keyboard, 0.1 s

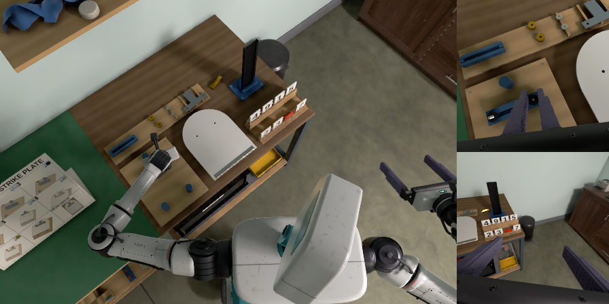R 516 949 320, -16 56 81, 98 3 17, 128. L -284 1311 476, -18 91 38, 90 0 43, 20. Base. Camera 1388, -1 94 35, 100 1 0

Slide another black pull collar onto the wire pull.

L> f5 x5
